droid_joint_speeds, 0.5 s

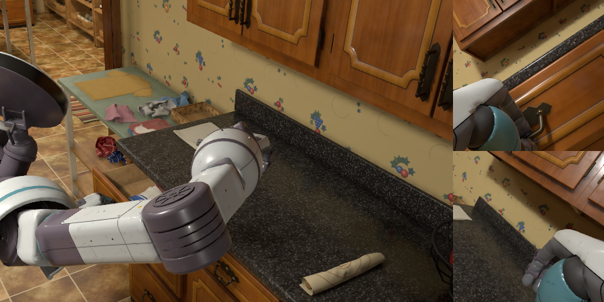R joints 5 121 31 124 80 -30 44, 690 -232 1209, 29 13 -95, 86 39 32, 27, tips 21 34 153, 29 82 154, 6 81 155. L joints -9 37 6 121 113 12 -78, 542 387 749, 74 -3 -67, -67 3 -74, 0, tips 21 -52 152, 26 -64 153, 6 -61 152. Torso joints 426. Base. Camera -179 -1171 1957, 56 68 -47, 79 -60 6

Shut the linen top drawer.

[0.00, 0.00, 0.00, 0.00, 0.00, 0.00, 0.00, 0.78, 0.000, 0.000, 0.000, 0.000, 0.000, 0.000, 0.000, 0.000, 0.000, 0.21, 0.15, -0.18, -0.09, 0.15, 0.13, -0.05, 1.00, 0.000, 0.000, 0.000, 0.000, 0.000, 0.000, 0.000, 0.000, 0.000, 0.000, 0.000, 0.000, 0.000]
